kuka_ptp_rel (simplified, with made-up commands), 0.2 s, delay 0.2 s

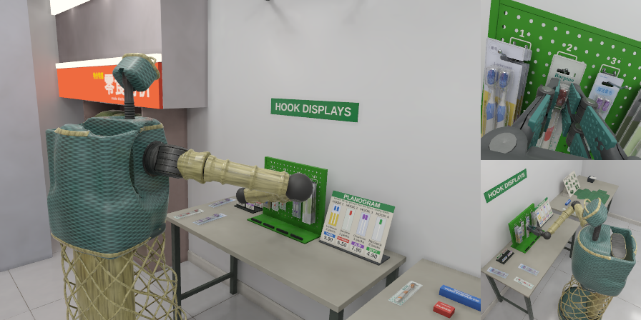R joints 69 71 80 128 -30 80 110, 721 -386 245, 96 -29 3, -29 -96 -1, 15. Torso joints 694. Base. Camera -1027 -1177 798, 85 49 -21, 50 -86 2

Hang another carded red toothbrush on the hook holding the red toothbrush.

PTP_REL {A1 0.18, A2 -0.23, A3 0.02, A4 -0.72, A5 0.18, A6 -0.49, A7 0.16}
GRIP(12.6)
